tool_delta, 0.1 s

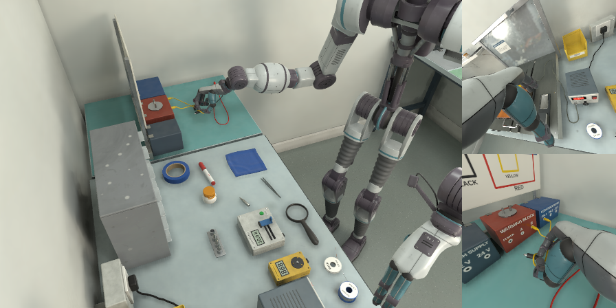R -169 1032 1387, -39 83 -41, -73 0 69, 0, tips 24 45 133, 27 68 136, 9 56 79. L 363 771 389, 0 100 0, 70 -1 71, 119, tips 21 13 152, 30 -130 154, 6 -130 154. Base. Camera 1088, -1 69 73, 100 2 0

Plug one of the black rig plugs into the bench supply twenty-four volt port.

R528477521486500521500t501509495i502490494m500499500 L500499497501500500500m500500500 B500500500
